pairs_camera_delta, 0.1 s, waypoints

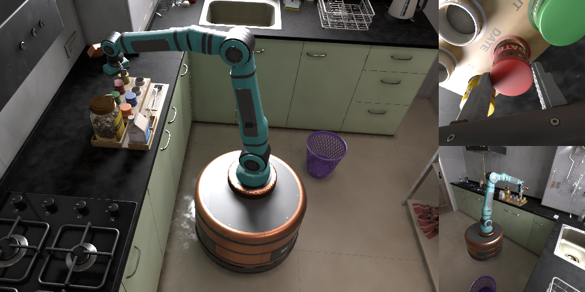R -482 -303 1692, -13 59 79, -68 53 -51, 49. Base. Camera 1953, 2 -68 -73

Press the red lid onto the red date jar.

position x=+0 y=+12 z=+13 rotation rx=-5.7 ry=+4.7 rz=-4.5 grip=-12 | base forward=+0 left=+0 turn_left=-0.1
